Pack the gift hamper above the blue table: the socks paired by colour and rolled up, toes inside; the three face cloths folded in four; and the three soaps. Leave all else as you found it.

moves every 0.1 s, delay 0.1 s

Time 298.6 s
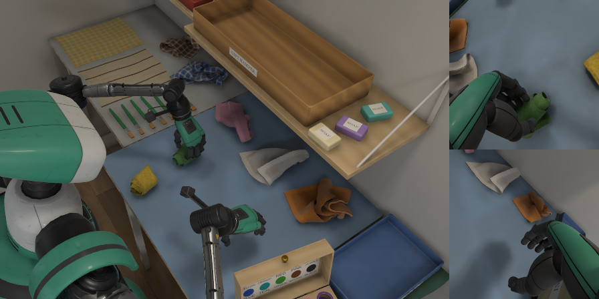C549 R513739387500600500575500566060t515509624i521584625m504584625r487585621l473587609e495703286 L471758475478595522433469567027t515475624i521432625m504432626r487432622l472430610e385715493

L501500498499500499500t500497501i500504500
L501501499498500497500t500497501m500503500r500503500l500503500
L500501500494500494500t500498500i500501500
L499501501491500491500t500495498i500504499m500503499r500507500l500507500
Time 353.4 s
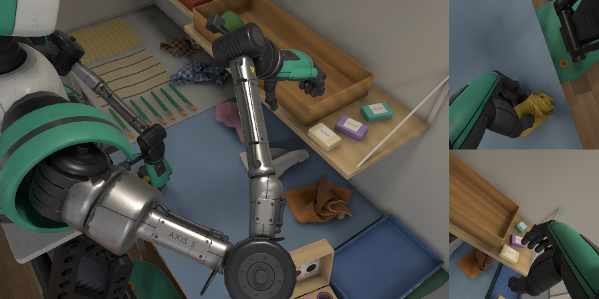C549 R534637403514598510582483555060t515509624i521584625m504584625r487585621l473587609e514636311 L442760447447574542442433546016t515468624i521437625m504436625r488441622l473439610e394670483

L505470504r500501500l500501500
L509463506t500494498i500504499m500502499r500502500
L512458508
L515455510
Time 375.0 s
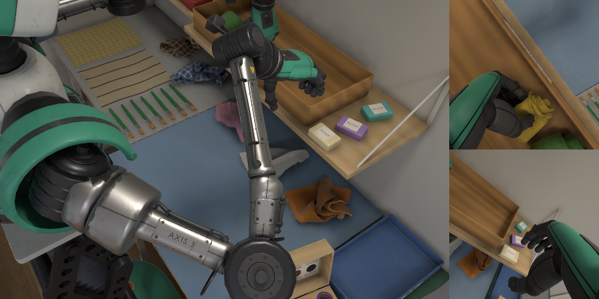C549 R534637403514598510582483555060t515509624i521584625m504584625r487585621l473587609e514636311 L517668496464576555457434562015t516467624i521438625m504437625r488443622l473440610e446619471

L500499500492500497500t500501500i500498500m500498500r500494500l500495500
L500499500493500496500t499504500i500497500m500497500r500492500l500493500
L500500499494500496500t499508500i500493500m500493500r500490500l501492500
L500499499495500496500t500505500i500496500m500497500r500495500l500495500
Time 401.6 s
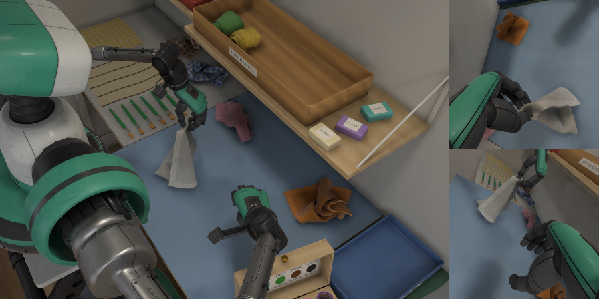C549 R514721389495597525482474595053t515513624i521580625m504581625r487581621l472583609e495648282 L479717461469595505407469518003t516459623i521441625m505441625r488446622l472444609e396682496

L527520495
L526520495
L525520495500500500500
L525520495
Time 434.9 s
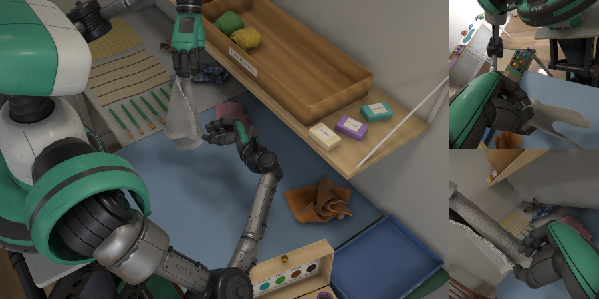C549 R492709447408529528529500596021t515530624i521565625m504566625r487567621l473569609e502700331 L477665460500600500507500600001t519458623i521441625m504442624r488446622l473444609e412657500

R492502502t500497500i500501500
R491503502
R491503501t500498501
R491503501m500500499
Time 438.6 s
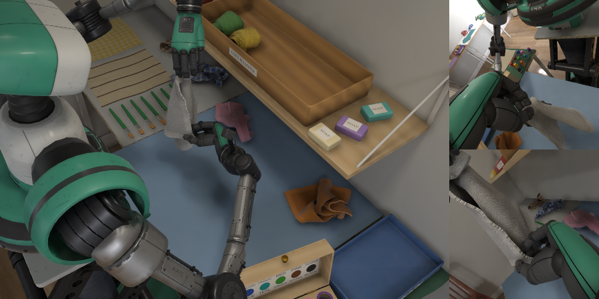C549 R479712447409529528529500596008t515538623i521559625m504561625r487557621l473559609e499701328 L477665460500600500507500600001t519458623i521441625m504442624r488446622l473444609e412657500

Rt501511496i500494498m500496499
Rt501513496i500493498m500495499
Rm500497499
Ri499494498m500498499r500499500
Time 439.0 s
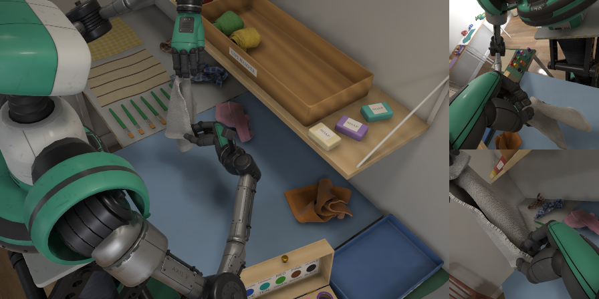C549 R479712447409529528529500596001t516542622i521557624m504558624r487556621l473557609e499701328 L477665460500600500507500600001t519458623i521441625m504442624r488446622l473444609e412657500

Rt501510496i499493498m500497499l500499500
Rr500498500
Ri500492498l500499500
Rl500499500
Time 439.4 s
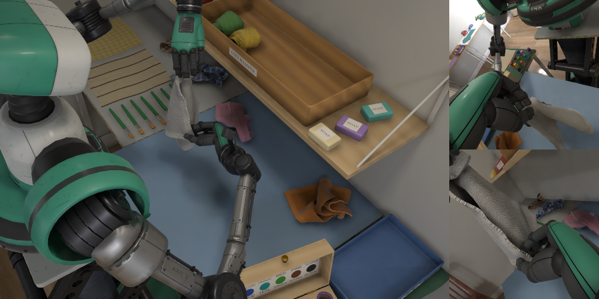C549 R479712447409529528529500596000t515542622i521557625m504558624r487554621l473557609e499701328 L477665460500600500507500600001t519458623i521441625m504442624r488446622l473444609e412657500

hold
Rt501511496m500497499l500499500
Ri499492497
hold
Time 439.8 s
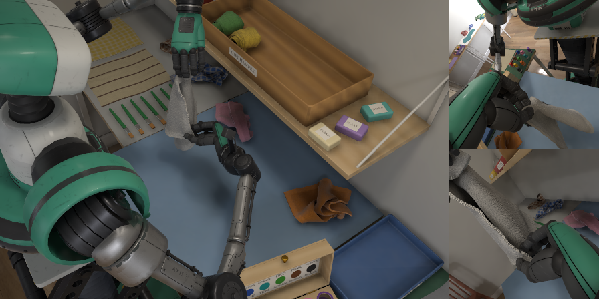C549 R479712447409529528529500596000t516542623i521557625m504557624r487554621l473556609e499701328 L477665460500600500507500600001t519458623i521441625m504442624r488446622l473444609e412657500

Rr500499500
hold
hold
hold
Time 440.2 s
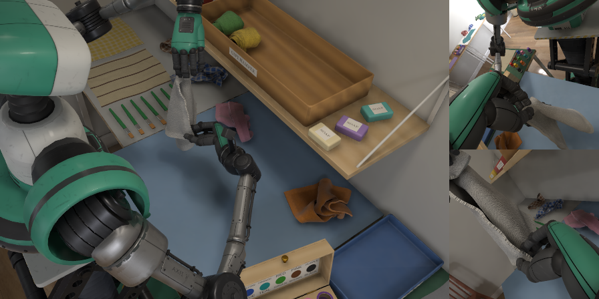C549 R479712447409529528529500596000t515542623i520557625m504557624r487553621l473555609e499701328 L477665460500600500507500600001t519458623i521441625m504442624r488446622l473444609e412657500

hold
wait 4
R502499499500500498500 L500501501500498500500
R504498497499501496500 L501503503499494500500
R506497495497502494500 L502505504499490500500
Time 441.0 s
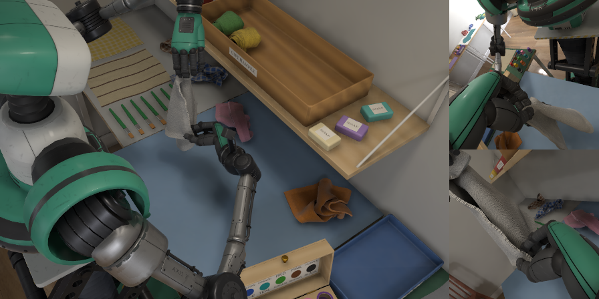C549 R480712447409530528529500596000t515542623i520557625m504557624r487553621l473555609e499701328 L477665460500600500506500600001t519458623i521441625m504442624r488446622l473444609e412657500

R506496493497503493500 L502507505499487500500
R508496492497503492500i500491497 L502508505499485499500
R509496493497503492500 L502508506499485499500
R509496494497503492500l500499500 L502508505499485499500
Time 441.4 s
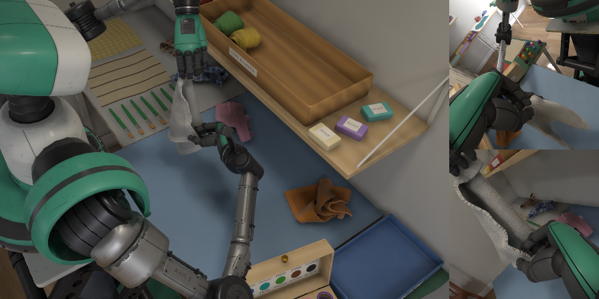C549 R483711445413540530533500594000t515542623i521557625m504557624r487553621l473555609e502697324 L478668462500600498488502599001t519458623i521441625m504442624r488446622l473444609e407659501

R509496494496503492500 L502508505499485500500
R509496493496502491500m500497499 L502507505499485500500
R509496493497502491500 L501507504499486499500
R510497494497503492500 L501508504499486499500
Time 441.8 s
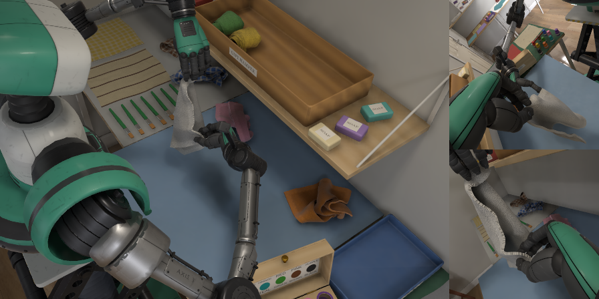C549 R487710442420552531537501593000t515542623i521557625m504557624r487553621l473555609e505692321 L479671464501600497466503594001t519458623i521441625m504442624r488446622l473444609e400660502

R509497495496503492500 L500508504499485499500
R510497495496502492500 L500507504499485500500
R510496495497503492500 L500507503499485500500
R511497495497503491500 L500508503499486499500
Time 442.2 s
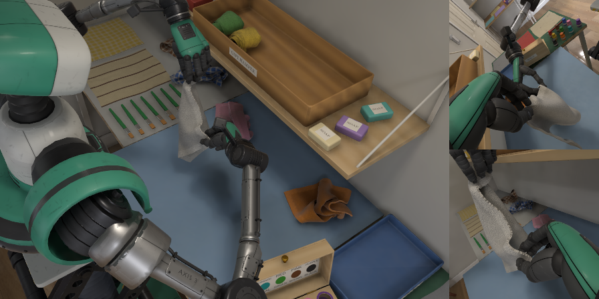C549 R492709439429564531541501591000t515542623i521557625m504557624r487553621l473554609e508687318 L479675466502600496445505583001t518457623i521441625m504442624r488446622l473444609e392661503

R510497496496503491500 L500508503499486499500
R510497496496503492500 L501508502500485499500e484496501
R509496496497503492500e506489497 L502508502500485499500
R509496496497502491500e505490498 L501508502499485499500
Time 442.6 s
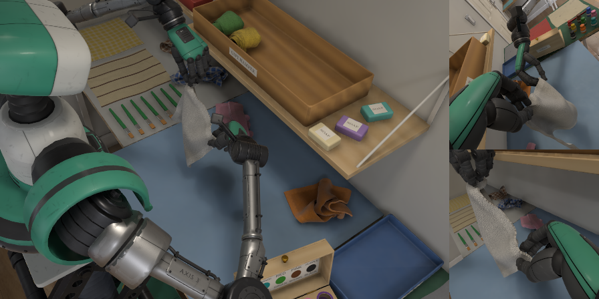C549 R497708438439573530545500589000t515542623i521557625m504557624r487553621l473554609e510683317 L480679467504600496428506569001t518457623i521441625m504442624r488446622l473444609e385660504

R509495496497502491500 L501508501499486499500
R509495497496503492500 L501509501499486499500
R509495497496503492500 L502510501499485499500
R508495497497503491500 L502509502500485499500
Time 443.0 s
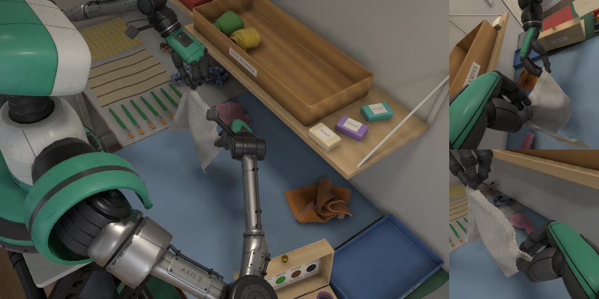C549 R501706436450582529549499587000t515542623i521557625m504557624r487553621l473554609e512680317 L481682468506600496415508552001t517457622i521441625m504442624r488446622l473444609e380660503

R508495497497503491500 L502509502500486499500
R507495497497503492500 L502509501500486499500
R507495498496503492500 L502509501499485499500
R506496498496503492500 L503509501500485499500
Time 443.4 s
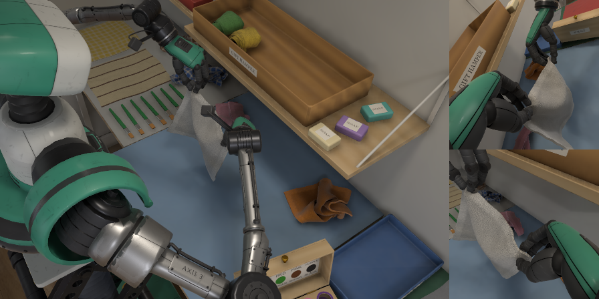C549 R505704435462589527552497585000t515542623i521557625m504557624r487553621l473554609e513678317 L482686469508600497406509533001t517457622i521441625m504442624r488446622l473444609e377660503

R505495498497502492500 L504509501500485499500
R505494498497502491500 L505509501500485499500
R506494498496503491500 L505510500500485499500m500503499
R506494498496503492500 L505511500500486499500
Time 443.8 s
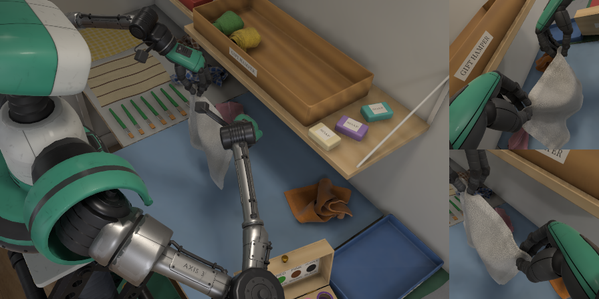C549 R508703434474594523555494584000t515542623i521557625m504556624r487553621l473554609e514677319 L484691469510599499401510511001t516457622i521441625m504442624r488446622l473444609e377661503

R506494498497503492500 L505511500500486499500
R507493497496503489500 L506513500500486499500
R508493497495504488500 L506515500500487498500
R508492498495505487500 L507515500500488498500
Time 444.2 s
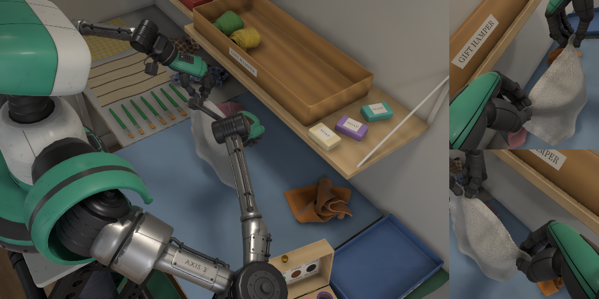C549 R511700433489598518557491581000t515542623i521557625m504556624r487553621l473554609e515675322 L486696470512599501401512490001t516457622i521441625m504442624r488446622l473444609e380665502

R508491498495504487500 L508516500501488499500
R507493498496503489500 L507514500501490499500
R505495499497503493500 L505511500500492499500e507505499
R502497499498502496500 L502506500
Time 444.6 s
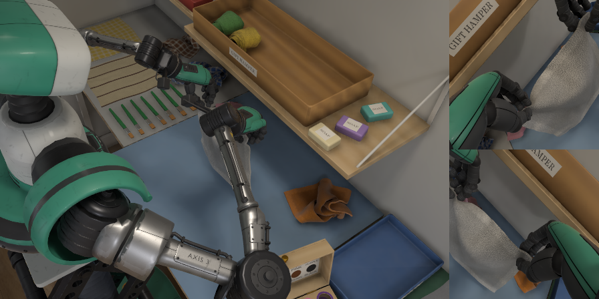C549 R515697432506599513560486579000t515542623i521557625m504556624r487553621l473554609e517674326 L489702470513599503404514475001t516457622i521441625m504442624r488446622l473444609e384669502

hold
hold
hold
hold
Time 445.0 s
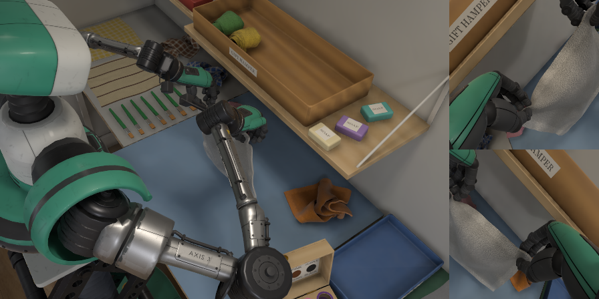C549 R516697432509599511561486578000t515542623i521557625m504556624r487553621l473554609e517674326 L489703470514599503405514473001t516457622i521441625m504442624r488446622l473444609e384669502

hold
hold
hold
hold
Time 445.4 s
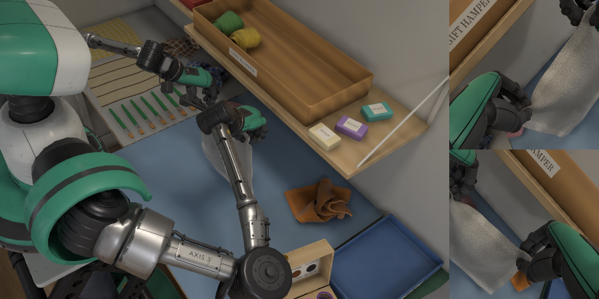C549 R516697432509599511561486578000t515542623i521557625m504556624r487553621l473554609e517674326 L489703470514599503405514473001t516457622i521441625m504442624r488446622l473444609e384669502

hold
hold
hold
hold
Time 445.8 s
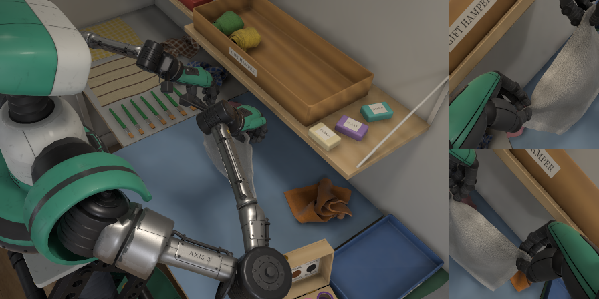C549 R516697432509599511561486578000t515542623i521557625m504556624r487553621l473554609e517674326 L489703470514599503405514473001t516457622i521441625m504442624r488446622l473444609e384669502

hold
hold
hold
hold
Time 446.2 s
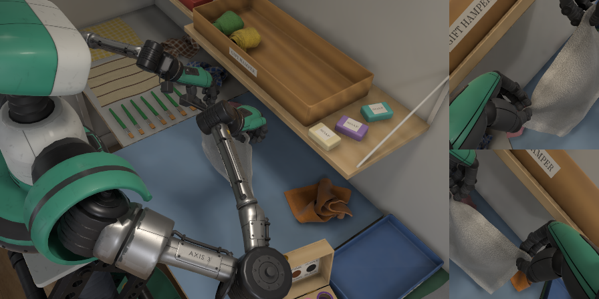C549 R516697432509599511561486578000t515542623i521557625m504556624r487553621l473554609e517674326 L489703470514599503405514473001t516457622i521441625m504442624r488446622l473444609e384669502

hold
hold
hold
R500504499501500499500 L500505500501499498500
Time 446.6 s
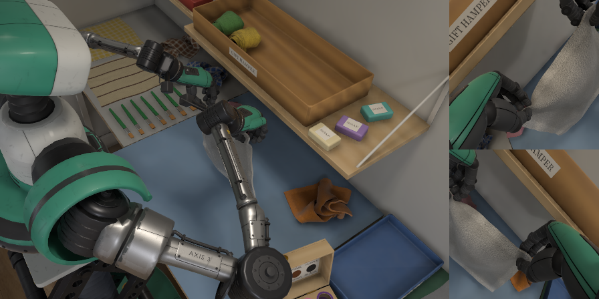C549 R516697432509599511561486578000t515542623i521557625m504556624r487553621l473554609e517674326 L489703470514599503405514473001t516457622i521441625m504442624r488446622l473444609e384669502

R499509499503500498500 L499510499502499496500
R498514499505501496500 L498515499502499494500
R498515499506502495500 L498517499502499493500
R499515500506501496500t501511496 L500517500502499493500
